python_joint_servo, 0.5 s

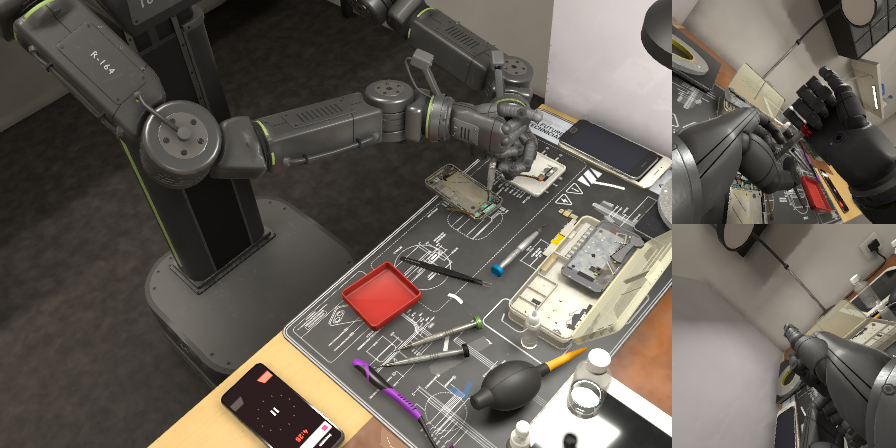R joints 51 -2 -88 70 135 45 12, 571 217 161, 40 92 -3, 92 -40 -1, 0, tips 46 84 66, 19 39 48, 4 38 45, -10 35 39, -24 38 54. L joints 12 24 -12 72 123 -50 -11, 543 154 87, 0 -100 0, -100 0 0, 12, tips 14 -22 91, 14 -57 92, 5 -37 62, -8 -34 55, -18 -33 50. Torso joints 706. Base. Camera 937 -415 763, -53 39 -75, 69 72 -11
right.servo_j([0.893, -0.028, -1.529, 1.222, 2.348, 0.790, 0.204])
right.gripper.move(0.000)
right.move_thumb(0.046, 0.084, 0.066)
right.move_index(0.019, 0.039, 0.048)
right.move_middle(0.004, 0.038, 0.045)
right.move_ring(-0.010, 0.035, 0.039)
right.move_little(-0.024, 0.038, 0.054)
left.servo_j([0.217, 0.422, -0.202, 1.264, 2.150, -0.880, -0.190])
left.gripper.move(0.012)
left.move_thumb(0.014, -0.022, 0.091)
left.move_index(0.014, -0.057, 0.092)
left.move_middle(0.005, -0.037, 0.062)
left.move_ring(-0.008, -0.034, 0.055)
left.move_little(-0.018, -0.033, 0.050)
torso.move(0.706)
base.move(0.000, 0.000, 0.000)

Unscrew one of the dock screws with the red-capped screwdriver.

right.servo_j([0.896, -0.026, -1.526, 1.219, 2.348, 0.783, 0.205])
right.move_index(0.019, 0.041, 0.047)
right.move_middle(0.004, 0.040, 0.044)
right.move_ring(-0.010, 0.037, 0.038)
right.move_little(-0.024, 0.038, 0.053)
left.move_index(0.014, -0.056, 0.091)
left.move_middle(0.005, -0.037, 0.063)
left.move_little(-0.018, -0.033, 0.049)
